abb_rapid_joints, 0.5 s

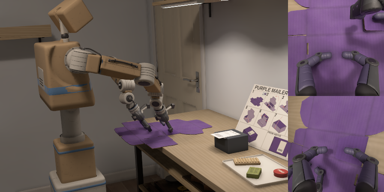R joints 76 12 -114 69 -25 -11 -128, 521 -49 860, 40 40 -82, 13 -91 -38, 39, tips 0 -29 130, 0 27 130. L joints 76 -8 -119 73 -54 -36 -103, 444 29 839, 50 -3 -86, -6 -100 1, 23, tips 0 22 125, 0 -17 126. Torso joints 586. Base. Camera -340 -1933 1458, 36 91 -19, 93 -37 -6
T_ROB_R: MoveAbsJ [75.9,11.6,-114.4,68.6,-25.4,-11.3,-128.4], vmax, fine, tool0;
T_ROB_R: g_MoveTo 39.4;
T_ROB_R: Set_thumb [0.0,-28.8,129.6];
T_ROB_R: Set_index [0.0,27.2,130.4];
T_ROB_L: MoveAbsJ [75.7,-7.7,-118.7,73.5,-53.7,-36.4,-102.6], vmax, fine, tool0;
T_ROB_L: g_MoveTo 22.6;
T_ROB_L: Set_thumb [0.0,22.0,125.5];
T_ROB_L: Set_index [0.0,-17.2,125.7];
Set_torso [585.5];
Set_base [0.0,0.0,0.0];

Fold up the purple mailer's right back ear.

T_ROB_R: MoveAbsJ [81.3,14.8,-112.9,76.3,-31.8,-13.9,-124.4], vmax, fine, tool0;
T_ROB_R: g_MoveTo 39.8;
T_ROB_R: Set_thumb [0.0,-28.5,130.2];
T_ROB_R: Set_index [0.0,27.1,130.4];
T_ROB_L: MoveAbsJ [74.8,-7.8,-119.7,72.3,-52.8,-36.3,-103.5], vmax, fine, tool0;
T_ROB_L: g_MoveTo 33.1;
T_ROB_L: Set_thumb [0.0,25.4,129.4];
T_ROB_L: Set_index [0.0,-24.4,130.3];
Set_base [0.0,0.1,0.0];
